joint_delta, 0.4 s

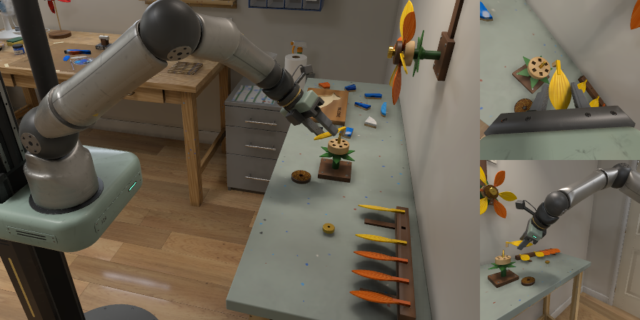R joints 6 50 61 105 -108 54 -127, 607 323 159, 72 9 -69, 60 -58 56, 43. Torso joints 520. Camera 638 -639 658, -23 82 -53, 97 26 -1

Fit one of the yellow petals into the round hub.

R464512469531447538526490
